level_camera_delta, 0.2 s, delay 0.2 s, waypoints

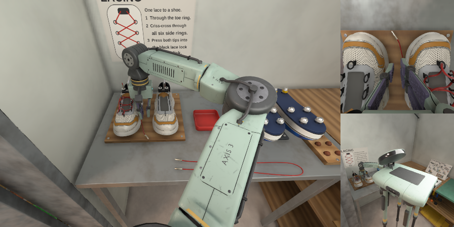R -110 432 494, 0 100 -1, -100 0 -3, 16. Base. Head -17 41. Camera 516, 0 66 75, 100 0 0

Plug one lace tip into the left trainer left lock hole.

R500508501500500500500 B500500500 E502500
